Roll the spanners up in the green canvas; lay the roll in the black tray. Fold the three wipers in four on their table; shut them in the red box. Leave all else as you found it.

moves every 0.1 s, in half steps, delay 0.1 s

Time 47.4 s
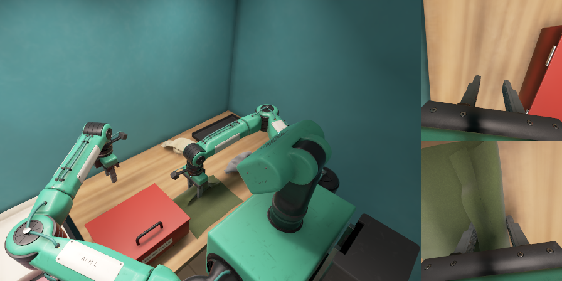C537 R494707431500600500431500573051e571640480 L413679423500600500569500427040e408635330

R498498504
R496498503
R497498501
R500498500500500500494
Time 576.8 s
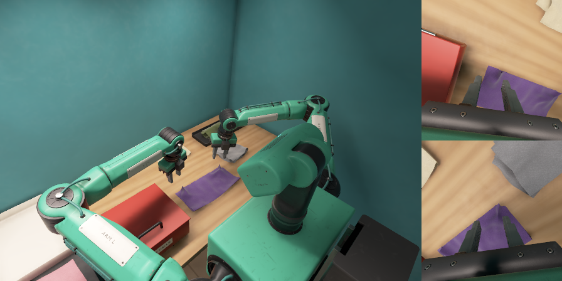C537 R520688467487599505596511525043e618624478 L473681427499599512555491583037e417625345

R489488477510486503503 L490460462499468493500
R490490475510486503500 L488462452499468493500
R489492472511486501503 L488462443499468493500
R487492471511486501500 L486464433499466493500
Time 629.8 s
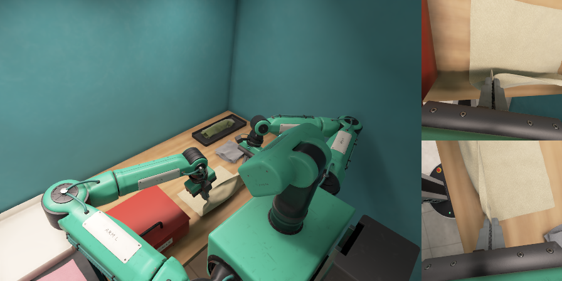C537 R547689446477594474436506577002e652642464 L506689408519598511575478563002e419626349

R495474506499498493500 L498474504496498500500
R491468509499498493500e477482515 L497470505496500500500
R488470510499498493500 L494472508497500501500
R488476512499498493500 L491478509497498501500
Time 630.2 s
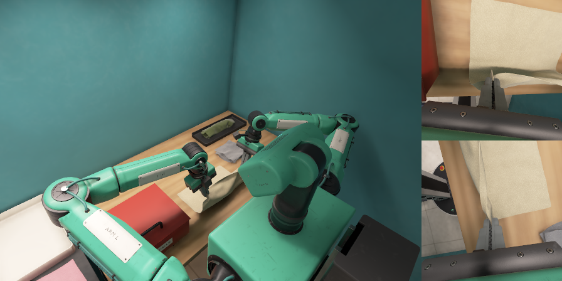C537 R546683449482595473436510576002e647639467 L505684410519598508574480564002e420623350

R483488516499498493500 L487488514496498500500
R480498519499498493500 L482498518496498500500
R475504523499498493500 L476504522496498500500
R473504527499498493500 L472504526495498502500
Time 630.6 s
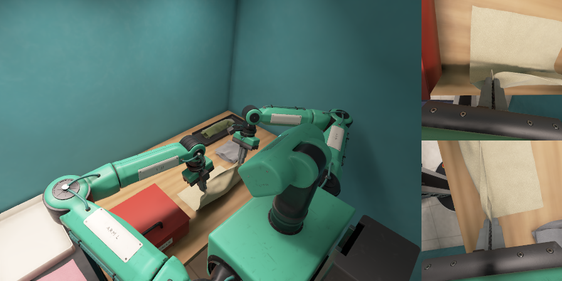C537 R542682453488595471435514575002e640637471 L502682413519598505573483566002e420624351

R473506527499498493500 L472506526
R474508525499498493500 L472508524497500501500
R476510522499498493500 L474510521496498500500
R480512519499498493500 L478514518496498500500
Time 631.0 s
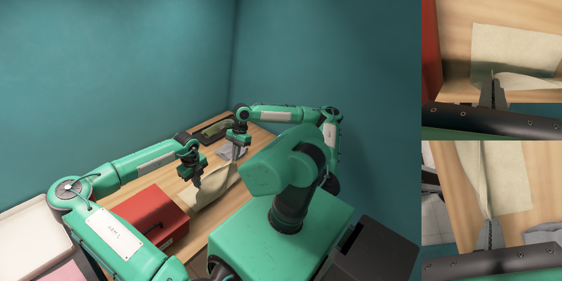C537 R536684459493595470435519573002e631636475 L496684420518598502573485567002e421626352

R482518518499496493500 L480520517496498503500
R483522516498496495500e468496511 L482522518496498503500
R483526516498498495500 L483524516497498501500
R483526516501498494500 L482526514497500501500
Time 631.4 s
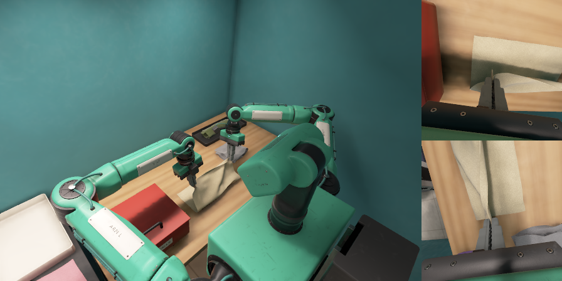C537 R533688464499595468434523571002e625636477 L492688424517599499572488568002e422629354

R485526513501498494500 L483528512496498500500
R488524512499498493500 L485526513496498500500
R488524512498498495500 L488524512e507512512
R488524510500498496500 L488524510497500501500e506506510
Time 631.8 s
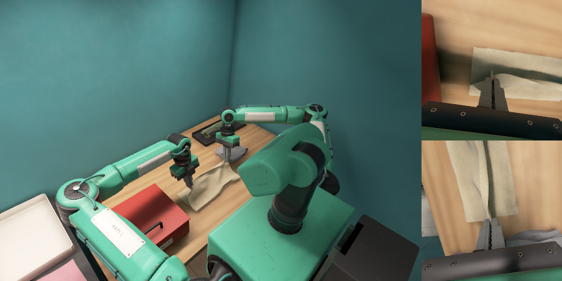C537 R529694467504594467434527570002e619637479 L489694427517598496572490569002e422632356

R488524510500498496500 L489526508e505514509
R488524510500498496500 L488526510497498501500
R489526508498498495500 L488526510
R491526509498498495500 L489524508497498501500
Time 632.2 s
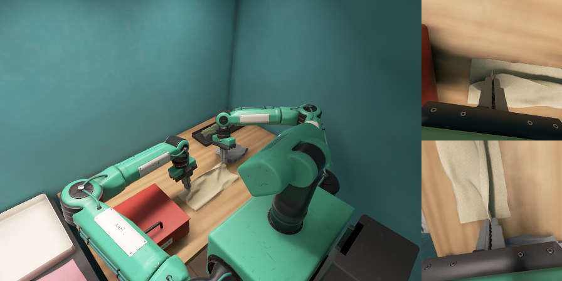C537 R527699470507594467434529569002e615638480 L487700430517598494571492570002e423634357

R492522507500498496500 L491522505
R494516504500498496500 L494518504497500501500
R496512503500498496500 L495512502
R497508501499498497500 L497508501497500501500
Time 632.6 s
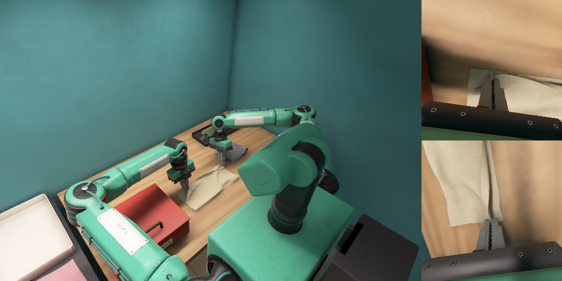C537 R525705472512593466434533568002e610640481 L485705432516598492571494570002e424637359

R498502499
hold
hold
hold
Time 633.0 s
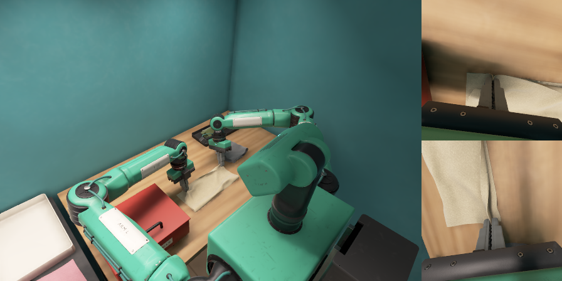C537 R525706472513593466434534567002e610641481 L484706432516598491571495570002e424638360

R498498499500500500510 L497500496500498500509
R497498501500500500508 L495502493500500500520
R496498503 L492502489
R494498504500500500504 L491502487500500500511
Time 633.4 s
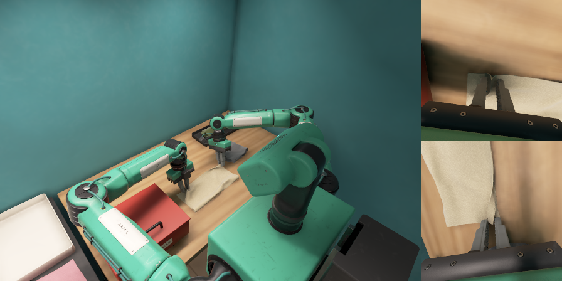C537 R525706473512593466434534567012e609641482 L484706432516598491571495570022e424638359

R493498505 L491502487
R492496507501500498506 L488500488
R488494514 L487490491
R484490519e474492503 L487478494
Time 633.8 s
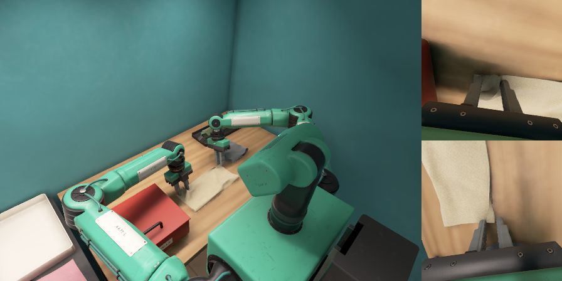C537 R523705475513593466434534567018e606641482 L481707430516598491571495571034e422638356

R485484517 L487466494
R488478514502502501506 L488458492502498501503
R492474507506512501500 L488454492504492502500
R495470497511522501503 L491452491503484504500
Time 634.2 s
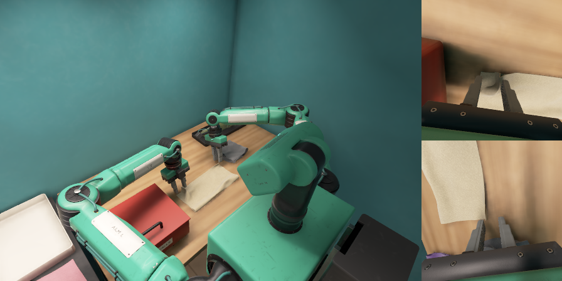C537 R520702479512593466435533569024e604638482 L479699429516598492570495571037e420634354

R495464491515526501500 L495450488504480506500
R496458489516526499504 L495446488504480506500
R496458485514526498500 L494444486505482504500
R495460482515528501504 L493446483505482504500e497460479
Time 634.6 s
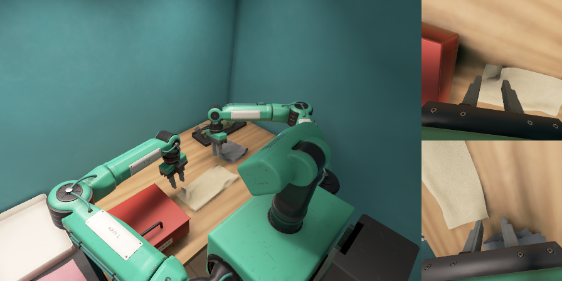C537 R519695478507596474450526583031e607634481 L477689427513599497559495580037e419626350

R494466481515528501500e506478496 L492448480504480506500
R494472479515528501504e502476496 L493452479504478506500
R494478477513530502500e504482497 L491454473504474502500
R494486475511530505504e508490497 L486460464501470498500
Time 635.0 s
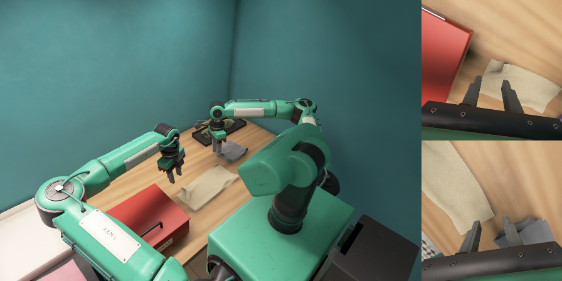C537 R518688474502599484469515594039e609630480 L475678423509600502546495589037e418618344

R492488471510530507500 L484462454501468498500
R492488467510532507504 L483462445500468500500
R490488462510532507500 L483462436500468500500
R489490459512530508504 L483464431501466498500
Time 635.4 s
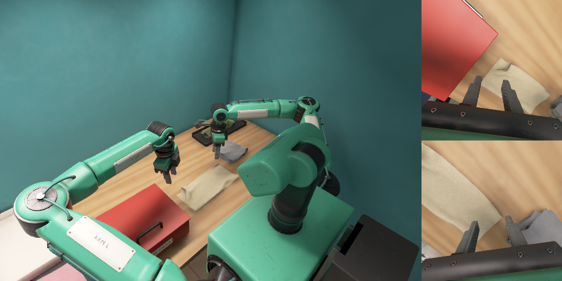C537 R516686468495600492491507599047e611628480 L472670413509600504524494597037e414613331

R489492459512530508500 L481470430501466498500
R491492460510532507504 L480472432499468497500
R492492462510532507500 L483478436498468499500
R493496463510532507500e480482499 L485480439498466499500e493486437
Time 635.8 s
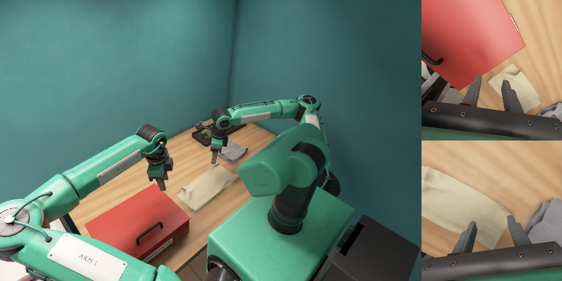C537 R514685460489599503515499599055e609626480 L467664399508599507499493600037e410610316

R493500463507530508500 L486484442499468497500e495490437
R492500462505528512500 L487486445500468496500e494496439
R490502462505528513500 L487490445498468495500
R490506462505530513504 L487490445497468496503
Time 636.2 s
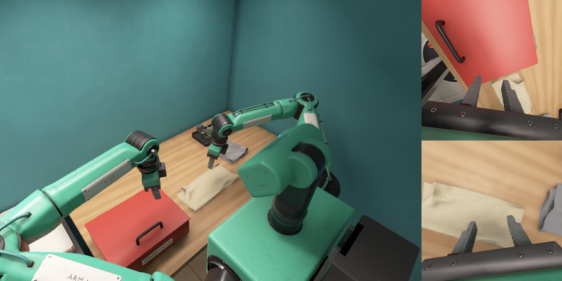C537 R512685452484598511536495593055e606623480 L464661387508599509474494596037e409609302

R491508460505530513500 L487490445497466496500
R492508462505528513500 L488490447497466496500
R494506468505528513500 L490492453498468495500
R495506473503528513503 L493494461498468495500
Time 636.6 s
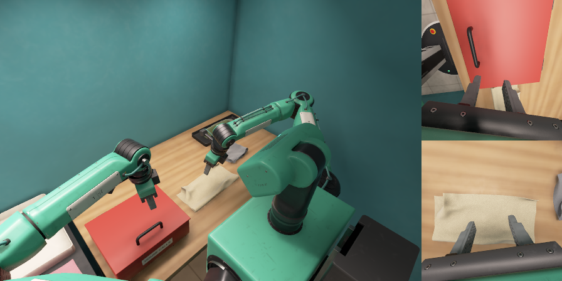C537 R510687445478596518554496584059e602623480 L461659377509599509453496588040e409609292

R496504480503530513500 L496496471497468496500e505498467
R497502487505528512500 L498496481497470496500e506494478
R500500496503516508500 L500496491499482497500
hold
